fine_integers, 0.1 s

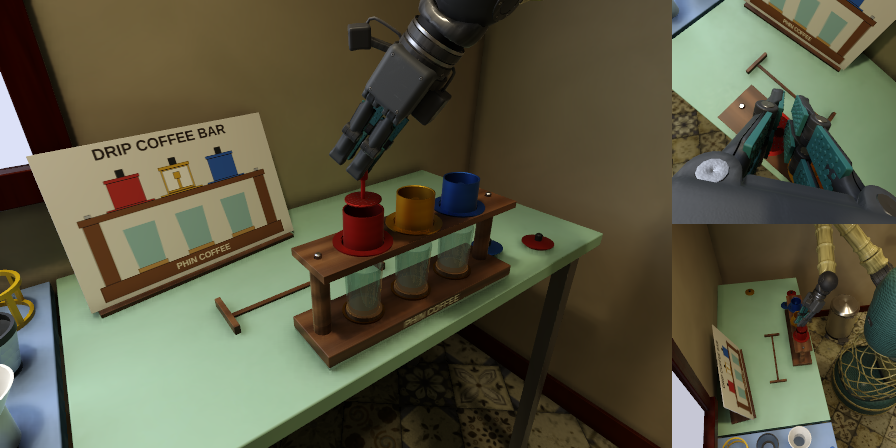R 610 60 277, 53 24 -82, 42 -91 0, 12. Camera 210 367 433, 74 -50 -45, -58 -82 -3
61002,6009,27670,-28057,-6220,-8955,1197

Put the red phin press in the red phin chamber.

61020,5973,25854,-28058,-6207,-8958,876
